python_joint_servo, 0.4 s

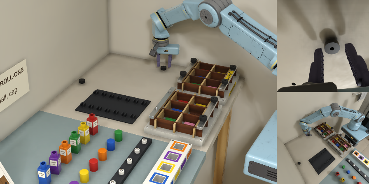R joints 9 62 -18 60 -1 71 21, 702 -192 28, 0 0 -100, -92 -38 0, 34. Torso joints 455. Camera -123 1366 855, 45 -75 -48, -86 -52 1
arm.servo_j([0.150, 1.078, -0.320, 1.048, -0.021, 1.248, 0.365])
arm.gripper.move(0.034)
torso.move(0.455)

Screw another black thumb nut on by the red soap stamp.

arm.servo_j([0.155, 1.089, -0.315, 1.063, -0.008, 1.215, 0.368])
arm.gripper.move(0.000)
